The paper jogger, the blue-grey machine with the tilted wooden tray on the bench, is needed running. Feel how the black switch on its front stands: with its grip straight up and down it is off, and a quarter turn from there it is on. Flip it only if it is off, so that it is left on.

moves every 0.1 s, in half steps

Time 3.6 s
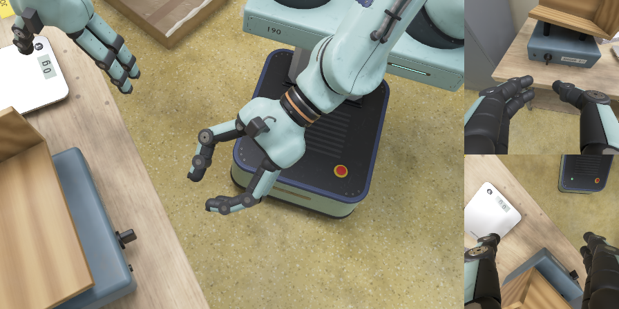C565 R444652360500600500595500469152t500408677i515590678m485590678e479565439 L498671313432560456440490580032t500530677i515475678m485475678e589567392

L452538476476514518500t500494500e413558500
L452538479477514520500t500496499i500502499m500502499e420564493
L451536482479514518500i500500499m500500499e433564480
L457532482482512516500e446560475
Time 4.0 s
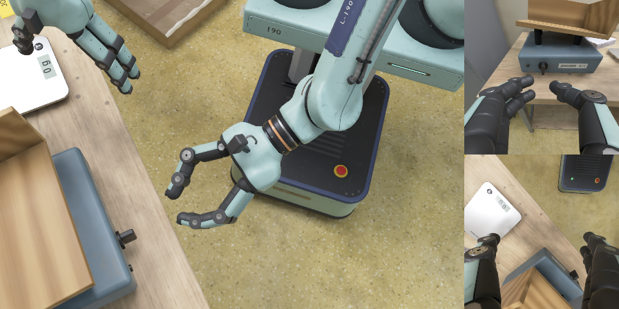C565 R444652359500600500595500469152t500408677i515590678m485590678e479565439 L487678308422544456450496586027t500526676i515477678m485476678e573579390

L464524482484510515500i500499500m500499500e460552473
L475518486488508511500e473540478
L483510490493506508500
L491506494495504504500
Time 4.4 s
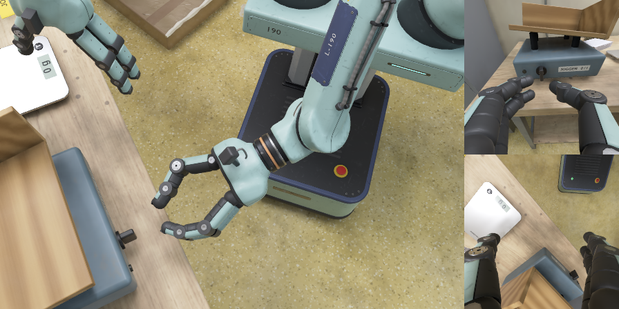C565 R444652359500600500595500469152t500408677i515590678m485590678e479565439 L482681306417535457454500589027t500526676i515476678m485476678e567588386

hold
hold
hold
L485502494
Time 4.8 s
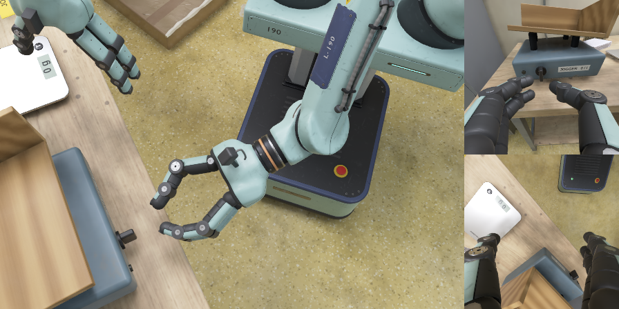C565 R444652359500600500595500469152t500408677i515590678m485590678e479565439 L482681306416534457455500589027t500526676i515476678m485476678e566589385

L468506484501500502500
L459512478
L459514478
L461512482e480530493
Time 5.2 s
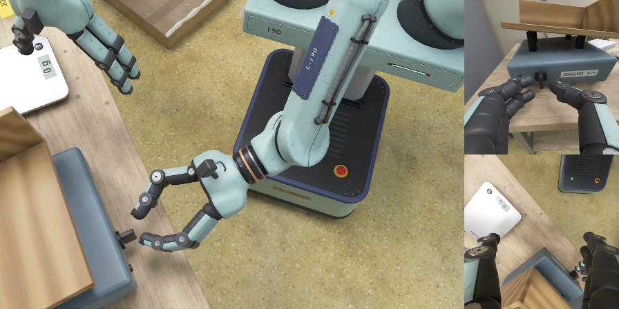C565 R444652359500600500595500469152t500408677i515590678m485590678e479565439 L473684301416534458455500589027t500526676i515476678m485476678e564594383

L466510485t500499500i500501500m500501500e481528494
L476508488t500496500i500504500m500504500e488522494
L487506492e494514495
L495502496t500496500i500504500m500504500e498506497
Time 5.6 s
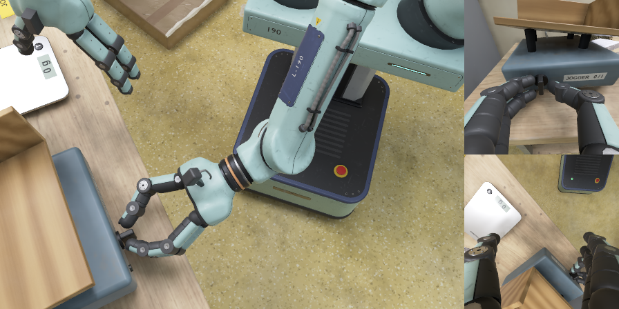C565 R444652359500600500595500469152t500408677i515590678m485590678e479565439 L468685299416534458455500589020t500522676i515479678m485479678e561599381

L497500500500502500500t500496500i500504500m500504500e499502498
L500500500t500496500i500504500m500504500
Lt500496500i500504500m500504500
Lt500496500i500504500m500504500
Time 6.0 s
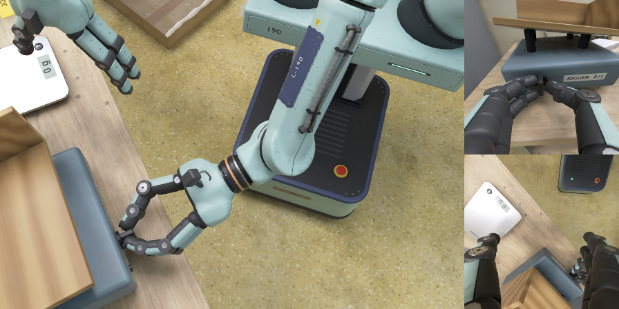C565 R444652359500600500595500469152t500408677i515590678m485590678e479565439 L468685299416534458456500590011t500517676i515483678m485483678e561599381

Lt500496500i500504500m500504500
Lt500496500i500499500m500499500
Lt500499500i500499500m500499500
Lt500496498i500504498m500504498
Lt500492496i500510497m500510497
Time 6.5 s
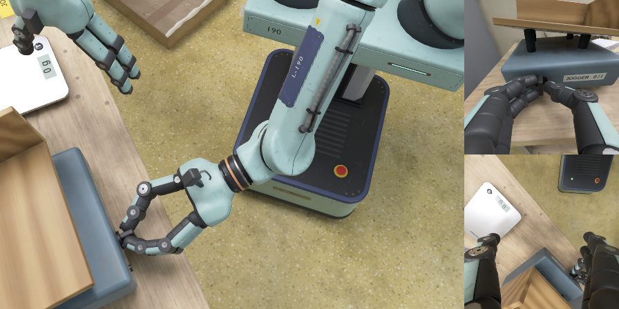C565 R444652359500600500595500469152t500408677i515590678m485590678e479565439 L468685299416534458456500590008t500514676i515484678m485484678e561599381

L500500500497500500500t500488494i500513495m500513495
L501500502481506492500m500511496
L501500502464514482500t500488495i500511496
L501500502441524472500e465524544
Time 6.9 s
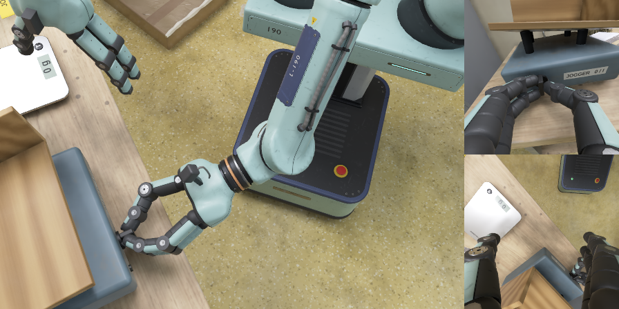C565 R444652359500600500595500469152t500408677i515590678m485590678e479565439 L468685299416534458460514591005t500514676i515485677m485487677e559600384

L498500501424532462500
L498500501415536456500t500487494m500508497e452546563
L498500501414536455500
L498500501415536456500e456560558
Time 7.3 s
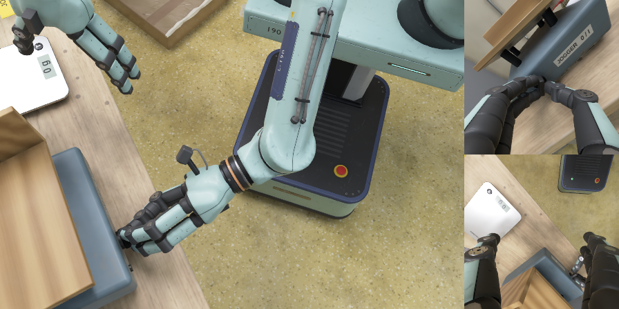C565 R444652359500600500595500469152t500408677i515590678m485590678e479565439 L468685299416534458493570571005t500515677i515486677m485488676e549609396

L498500501417534460500
L498500501425532464500i500510497m500505499
L500500500436526468500e475554536
L500500500453520478500
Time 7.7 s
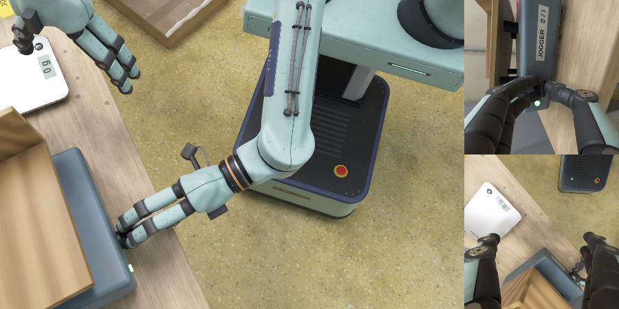C565 R444652359500600500595500469152t500408677i515590678m485590678e479565439 L468685299416534458527594522006t500516677i515486678m485489676e542621406

L500500500472512486500
L500500500487506492500
hold
L500500500500502500500
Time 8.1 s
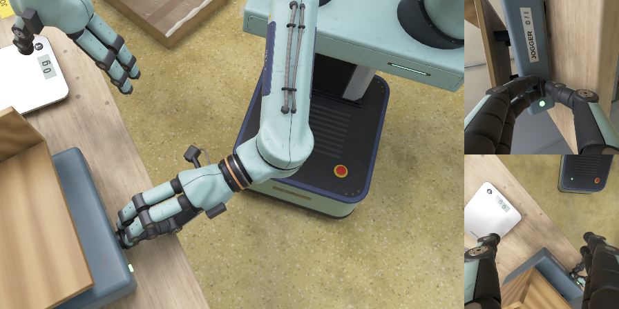C565 R444652359500600500595500469152t500408677i515590678m485590678e479565439 L468685299416534458534594508006t500516677i515485678m485489676e541625408

hold
hold
hold
Lt500489495i500508497m500503500
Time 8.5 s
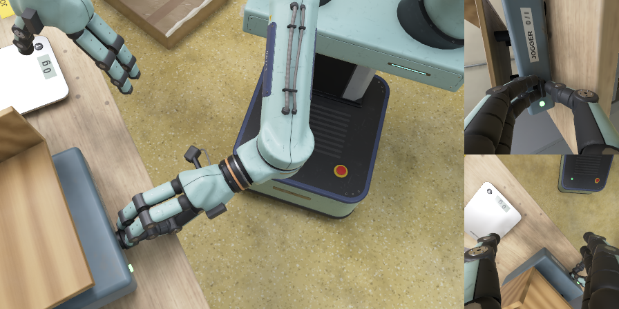C565 R444652359500600500595500469152t500408677i515590678m485590678e479565439 L468685299416534458533594508006t500516677i515485678m485489676e541624408

L503498500t500497499i500502499m500501500
L504498502t500501500i500499500m500499500
L504498502
L504498502i500499500m500499500
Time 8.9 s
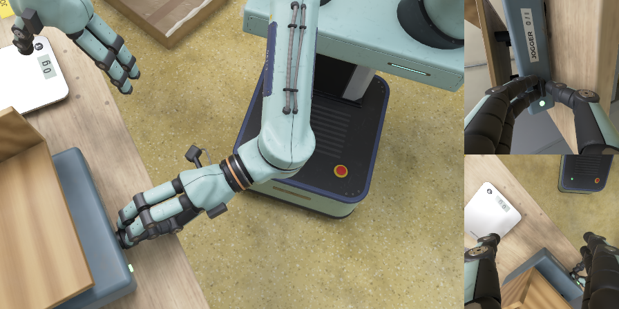C565 R444652359500600500595500469152t500408677i515590678m485590678e479565439 L469685299416534458534594508010t500518677i515484678m485487676e541624408

L508496504i500501500m500501500
L516492508t500501499i500498500m500498500e500496513
L528486514t500506499i500495500m500494500
L543478520t500509500i500491500m500489501
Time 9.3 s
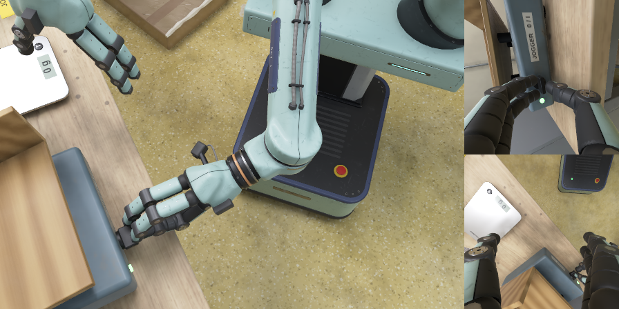C565 R444652359500600500595500469152t500408677i515590678m485590678e479565439 L472684301416534458534594508014t500520677i515482678m485485676e541622410

L555468526t500510500i500489500m500486501
L560464530t500510500i500489500m500486501
L561464532t500511500i500489500m500487501e515454526
L555468526t500510500i500489500m500489501e514462525
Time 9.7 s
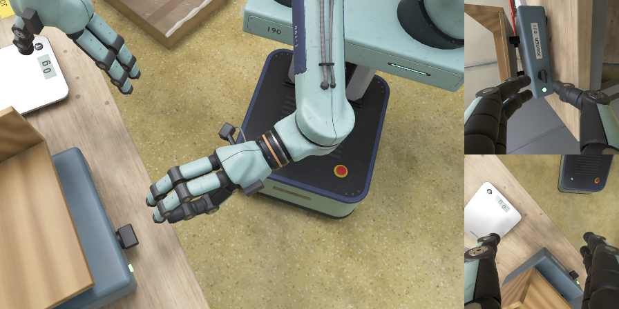C565 R444652359500600500595500469152t500408677i515590678m485590678e479565439 L484677307416534458534594508041t500533677i515469678m485469678e544612415

L546472521m500493500
L531482514
L520488510
L511494504
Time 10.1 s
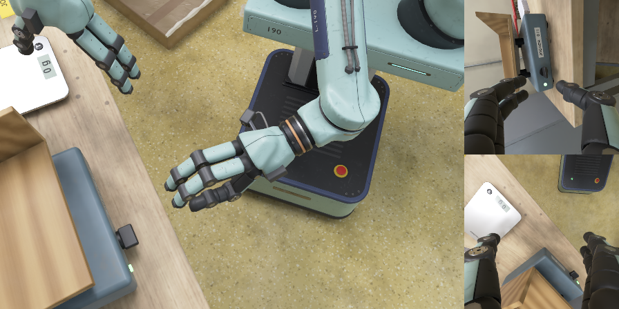C565 R444652359500600500595500469152t500408677i515590678m485590678e479565439 L491672311416534458534594508055t500539677i515462678m485462678e547607418

hold
L500500500
hold
hold
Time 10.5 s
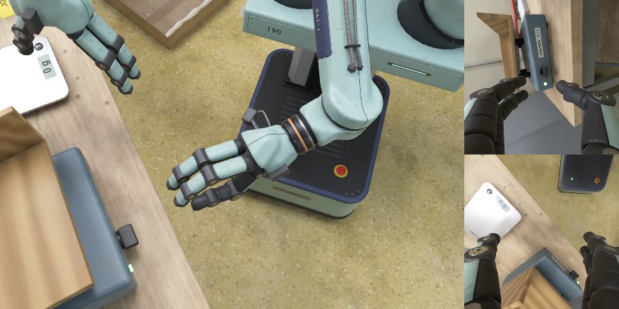C565 R444652359500600500595500469152t500408677i515590678m485590678e479565439 L492672311416534459534594508055t500539677i515462678m485462678e547606418

hold
hold
hold
hold
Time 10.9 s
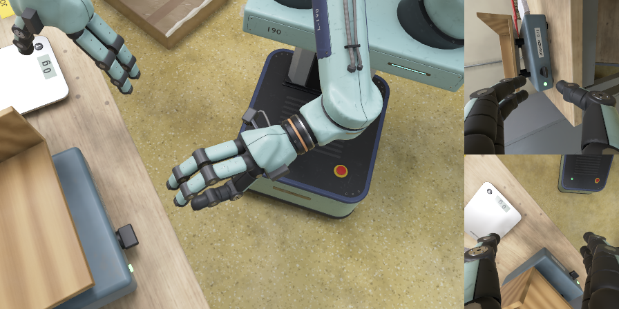C565 R444652359500600500595500469152t500408677i515590678m485590678e479565439 L492672311416534459534594508055t500539677i515462678m485462678e547606418

hold
hold
hold
hold
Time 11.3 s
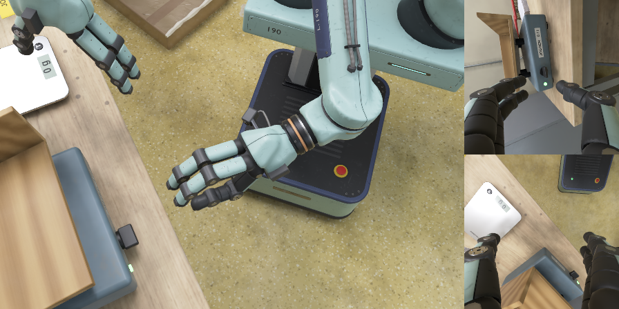C565 R444652359500600500595500469152t500408677i515590678m485590678e479565439 L492672311416534459534594508055t500539677i515462678m485462678e547606418

hold
hold
hold
hold
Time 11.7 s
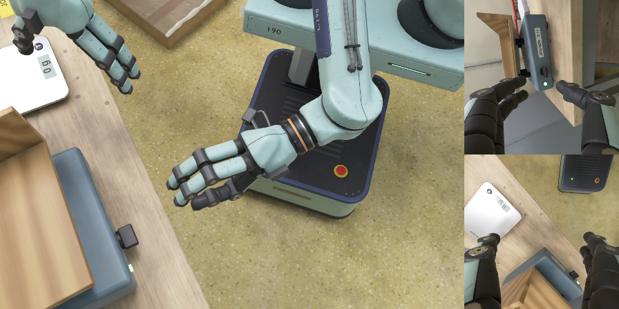C565 R444652359500600500595500469152t500408677i515590678m485590678e479565439 L492672311416534459534594508055t500539677i515462678m485462678e547606418

hold
hold
hold
hold
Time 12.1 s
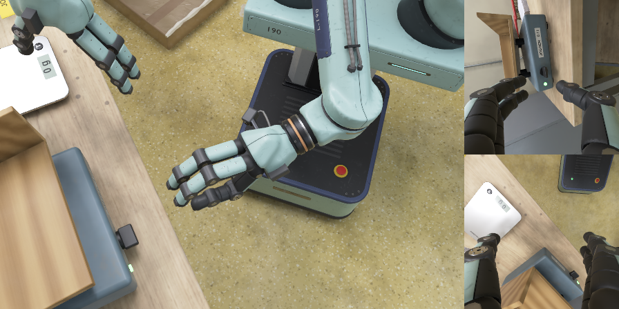C565 R444652359500600500595500469152t500408677i515590678m485590678e479565439 L492672311416534459534594508055t500539677i515462678m485462678e547606418

hold
hold
hold
hold
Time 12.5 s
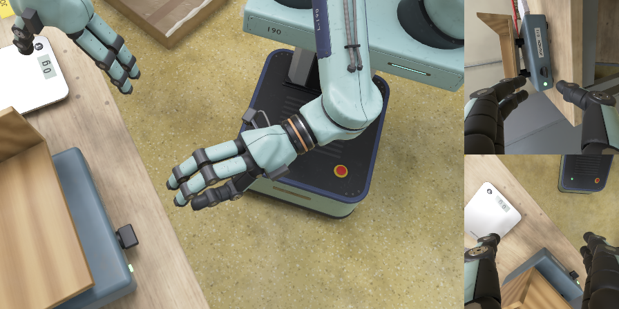C565 R444652359500600500595500469152t500408677i515590678m485590678e479565439 L492672311416534459534594508055t500539677i515462678m485462678e547606418

hold
hold
hold
hold
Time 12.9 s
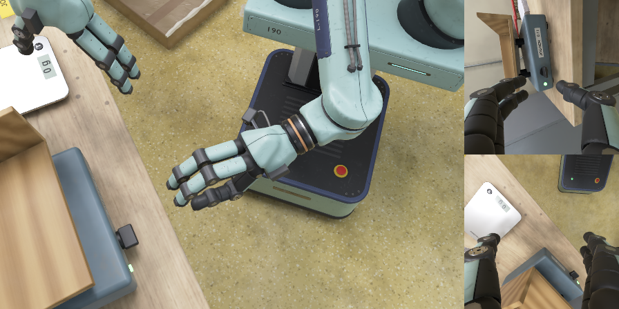C565 R444652359500600500595500469152t500408677i515590678m485590678e479565439 L492672311416534459534594508055t500539677i515462678m485462678e547606418

hold
hold
hold
hold
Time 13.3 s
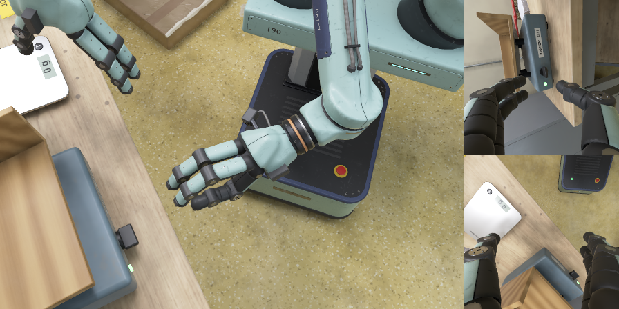C565 R444652359500600500595500469152t500408677i515590678m485590678e479565439 L492672311416534459534594508055t500539677i515462678m485462678e547606418

hold
hold
hold
hold
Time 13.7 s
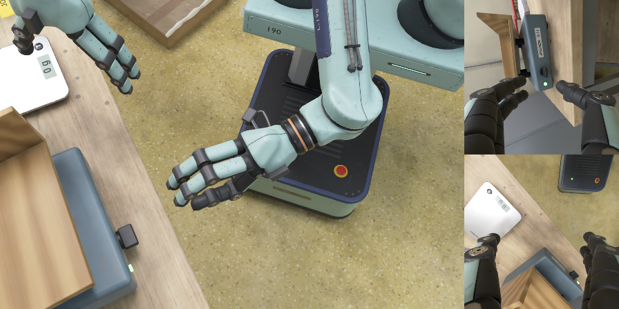C565 R444652359500600500595500469152t500408677i515590678m485590678e479565439 L492672311416534459534594508055t500539677i515462678m485462678e547606418

done
